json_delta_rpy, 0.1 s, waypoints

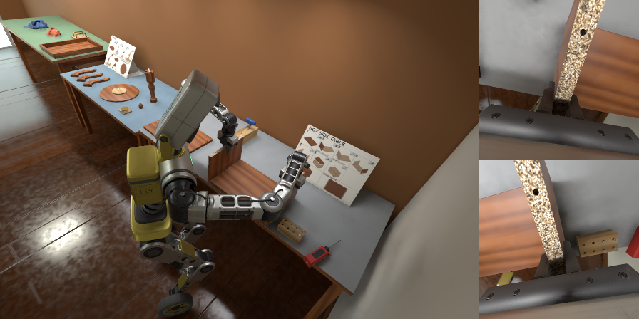R 554 -94 898, 0 0 -100, 53 -85 0, 18. L 343 247 898, 0 1 -100, 53 -85 0, 18. Base. Camera 17 -752 1780, 28 69 -66, 95 -30 9

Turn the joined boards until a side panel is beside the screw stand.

{"right": {"position": {"x": 0.0, "y": 0.0, "z": -6.0}, "rotation": {"roll": -0.1, "pitch": -0.2, "yaw": -0.4}, "grip": 0.00}, "left": {"position": {"x": 0.0, "y": 0.0, "z": -6.0}, "rotation": {"roll": -0.3, "pitch": 0.1, "yaw": -0.2}, "grip": 0.00}, "base": {"forward": 0.0, "left": -0.1, "turn_left": 0.0}}
